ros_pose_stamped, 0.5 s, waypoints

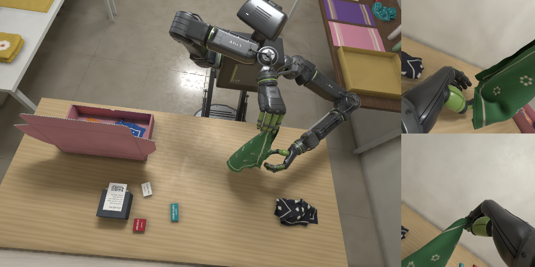R 496 8 463, 55 9 -83, 82 13 55, 0, tips 14 47 124, 23 53 126, 3 45 124, -13 47 122, -28 49 109. L 489 109 165, -1 -96 -27, -100 0 1, 33, tips 15 -23 124, 21 -70 125, 4 -71 125, -12 -71 122, -28 -73 109. Base. Camera 835 -256 1082, -43 5 -90, -8 99 10
right_pose: {position: {x: 0.4958, y: 0.0077, z: 0.4634}, orientation: {x: 0.621, y: 0.729, z: 0.220, w: 0.188}}
right_gripper: {position: 0.0000}
right_thumb: {thumb_x: 0.0136, thumb_y: 0.0468, thumb_z: 0.1242}
right_index: {index_x: 0.0226, index_y: 0.0527, index_z: 0.1264}
right_middle: {middle_x: 0.0029, middle_y: 0.0446, middle_z: 0.1244}
right_ring: {ring_x: -0.0128, ring_y: 0.0469, ring_z: 0.1216}
right_little: {little_x: -0.0277, little_y: 0.0490, little_z: 0.1095}
left_pose: {position: {x: 0.4893, y: 0.1088, z: 0.1650}, orientation: {x: 0.564, y: -0.561, z: 0.424, w: 0.433}}
left_gripper: {position: 0.0326}
left_thumb: {thumb_x: 0.0148, thumb_y: -0.0227, thumb_z: 0.1244}
left_index: {index_x: 0.0209, index_y: -0.0702, index_z: 0.1251}
left_middle: {middle_x: 0.0039, middle_y: -0.0705, middle_z: 0.1253}
left_ring: {ring_x: -0.0124, ring_y: -0.0706, ring_z: 0.1219}
left_little: {little_x: -0.0276, little_y: -0.0729, little_z: 0.1090}
base: {forward: 0.0000, left: 0.0000, turn_left: 0.000}

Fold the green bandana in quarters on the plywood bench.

right_pose: {position: {x: 0.4970, y: 0.0087, z: 0.4620}, orientation: {x: 0.621, y: 0.729, z: 0.219, w: 0.187}}
right_thumb: {thumb_x: 0.0193, thumb_y: 0.0784, thumb_z: 0.1079}
right_index: {index_x: 0.0185, index_y: 0.0295, index_z: 0.1160}
right_middle: {middle_x: 0.0050, middle_y: 0.0378, middle_z: 0.1205}
right_ring: {ring_x: -0.0128, ring_y: 0.0476, ring_z: 0.1216}
left_pose: {position: {x: 0.4872, y: 0.1288, z: 0.1643}, orientation: {x: 0.558, y: -0.557, z: 0.431, w: 0.439}}
left_gripper: {position: 0.0328}
left_thumb: {thumb_x: 0.0156, thumb_y: -0.0230, thumb_z: 0.1243}
left_index: {index_x: 0.0209, index_y: -0.0701, index_z: 0.1251}
left_middle: {middle_x: 0.0042, middle_y: -0.0708, middle_z: 0.1253}
left_ring: {ring_x: -0.0124, ring_y: -0.0707, ring_z: 0.1219}
left_little: {little_x: -0.0274, little_y: -0.0729, little_z: 0.1088}
base: {forward: 0.0000, left: -0.0002, turn_left: 0.000}
